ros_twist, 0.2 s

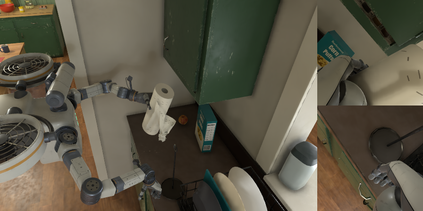R 393 -345 1000, -42 -16 -89, 84 31 -45, 74, tips 15 2 124, 21 91 125, 4 91 125, -12 91 121, -27 93 108. L 540 -69 1371, 35 -93 -7, -92 -36 14, 89, tips 9 12 122, 20 -92 126, 3 -92 126, -12 -92 122, -28 -100 105. Camera 249 -1013 2107, 23 76 -60, 96 -29 1

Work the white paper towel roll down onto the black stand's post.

right_twist: {linear: {x: 0.000, y: 0.000, z: 0.000}, angular: {x: 0.00, y: 0.00, z: 0.00}}
right_gripper: {position: 0.073}
right_thumb: {thumb_x: 0.000, thumb_y: 0.000, thumb_z: 0.000}
right_index: {index_x: 0.000, index_y: 0.000, index_z: 0.000}
right_middle: {middle_x: 0.000, middle_y: 0.000, middle_z: 0.000}
right_ring: {ring_x: 0.000, ring_y: 0.000, ring_z: 0.000}
right_little: {little_x: 0.000, little_y: 0.000, little_z: 0.000}
left_twist: {linear: {x: -0.025, y: -0.071, z: 0.114}, angular: {x: -0.38, y: -0.40, z: -0.39}}
left_gripper: {position: 0.073}
left_thumb: {thumb_x: 0.000, thumb_y: 0.000, thumb_z: 0.000}
left_index: {index_x: 0.000, index_y: 0.000, index_z: 0.000}
left_middle: {middle_x: 0.000, middle_y: 0.000, middle_z: 0.000}
left_ring: {ring_x: 0.000, ring_y: 0.000, ring_z: 0.000}
left_little: {little_x: 0.000, little_y: 0.000, little_z: 0.000}
